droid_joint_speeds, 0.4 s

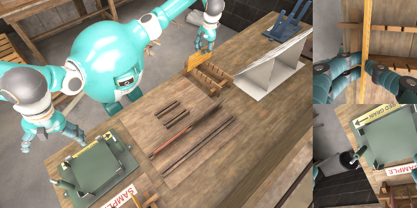R joints 34 138 12 103 -51 107 143, 349 -399 289, -11 -25 -96, 46 84 -28, 126, tips 0 -75 146, 12 74 147, -12 74 147. L joints 121 108 -74 127 -62 102 40, 342 344 158, -10 3 -99, 99 -13 -10, 0, tips 0 6 144, 12 -8 146, -12 -8 146. Torso joints 391. Base. Camera 714 -305 742, -44 36 -82, 71 70 -7

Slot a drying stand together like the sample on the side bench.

[0.00, 0.00, 0.00, 0.00, 0.00, 0.00, 0.00, 0.00, 0.000, 0.000, 0.000, 0.000, 0.000, 0.000, 0.000, 0.000, 0.000, -0.06, 0.02, -0.03, 0.05, -0.05, -0.08, -0.01, 1.00, 0.000, 0.000, 0.000, 0.000, 0.003, -0.002, 0.000, 0.002, -0.003, 0.000, 0.000, 0.000, 0.000]
